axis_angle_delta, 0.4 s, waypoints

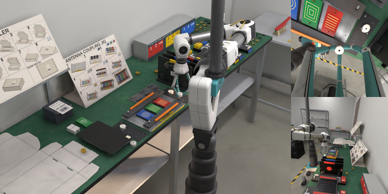R 262 -384 71, 0 0 -100, -35 -94 0, 26, tips 0 -19 199, 17 10 199, -17 10 199. Base. Camera -357 1533 1368, 33 -77 -55, -92 -39 0

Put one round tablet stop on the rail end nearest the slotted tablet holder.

position: 0.0 0.4 -0.4; rotation: 0.92 0.07 0.38 0.1; gripper: 1.1; thumb: 0.0 0.6 -0.2; index: -0.9 -0.5 -0.3; middle: 0.8 -0.5 -0.3
base: 0.0 0.0 0.0
